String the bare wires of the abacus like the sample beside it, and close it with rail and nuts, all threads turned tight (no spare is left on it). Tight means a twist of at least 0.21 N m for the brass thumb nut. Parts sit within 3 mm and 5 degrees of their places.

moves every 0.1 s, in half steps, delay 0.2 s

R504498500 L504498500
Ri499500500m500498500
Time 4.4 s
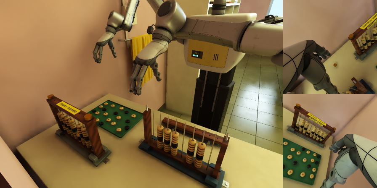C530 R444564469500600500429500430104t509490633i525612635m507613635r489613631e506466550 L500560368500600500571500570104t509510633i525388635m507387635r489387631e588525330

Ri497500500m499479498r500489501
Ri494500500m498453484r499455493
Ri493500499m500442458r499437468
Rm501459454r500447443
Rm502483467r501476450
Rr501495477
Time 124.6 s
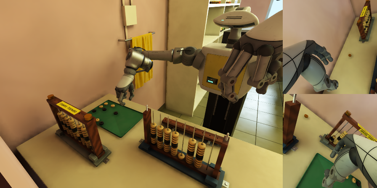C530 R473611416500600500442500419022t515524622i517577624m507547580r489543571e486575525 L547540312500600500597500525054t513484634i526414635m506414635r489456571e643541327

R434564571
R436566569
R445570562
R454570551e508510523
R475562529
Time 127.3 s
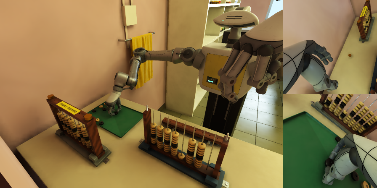C530 R449647441500600500442500419012t516531622i518570623m507547580r489543571e493582545 L547540312500600500597500525054t513484634i526414635m506414635r489456571e643541327

R504488502
R506470499t500504499i500496499m500500497r500500497
R520450486t500504499m500500497r500500497
R537438472t500504499i500495498m500500497r500500497
R557432458t500504499m500500497r500500497
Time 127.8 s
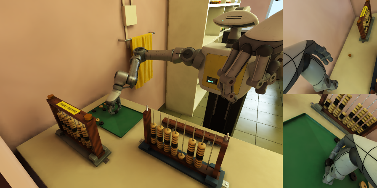C530 R450643440500600500442500419011t517531622i518569623m507547576r489543568e493580545 L547540313501600500597500525054t513484634i526414635m506414635r489456571e643541327

R570432447m500500497r500501497
R577434442
R579434440t500504499i501496499m500501498r500501498
R579434442
R579434442m500501499r500501499e475494435
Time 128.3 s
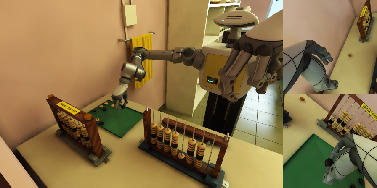C530 R465627428500600500441500419011t517531622i518569623m507547571r489544563e491578540 L547540312500600500597500525054t513484634i526414635m506414635r489456571e643541327

R577434442
R577434442
R577436442
R577436442
R577438438
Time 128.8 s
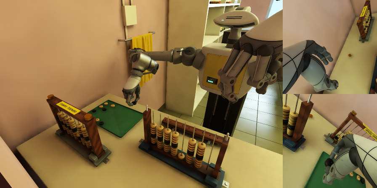C530 R485611413500600500441500419011t517531622i518569623m507548570r489545562e485576524 L547540312500600500597500525054t513484634i526414635m506414635r489456571e643541327

R577442436
R576446432
R573450425
R571456421
R571462417e519472383
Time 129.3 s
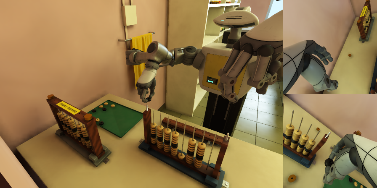C530 R504596397500600500441500419011t517531622i518569623m507548570r489545562e482572498 L547540312500600500597500525054t513484634i526414635m506414635r489456571e643541327

R570468415
R566474413
R562482408
R559488406
R554492409
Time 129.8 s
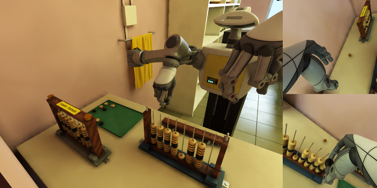C530 R521588374500600501442501419011t517531622i518569623m507548570r489545562e487566468 L548540312500600500597500525054t513484634i526414635m506414635r489456571e643541327

R547496417
R535498435
R523498456
R510498479
hold
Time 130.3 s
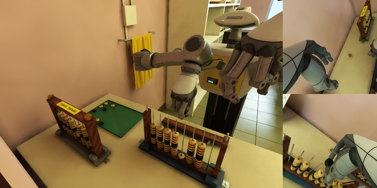C530 R533587353500600501442501419011t517531622i518569623m507548570r489545562e499563445 L548540312500600500597500525054t513484634i526414635m506414635r489456571e643541327

hold
hold
hold
hold
R499500506
hold
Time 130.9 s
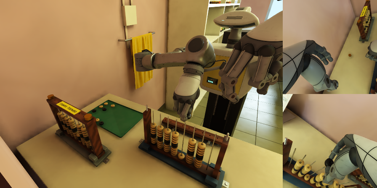C530 R534587351500600500442500419011t517531622i518569623m507548570r489545562e500563443 L548540312500600500597500525054t513484634i526414635m506414635r489456571e643541327

hold
R500498504
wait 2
R500502504488500503500
R498506504479500504500
R497512506484500502500
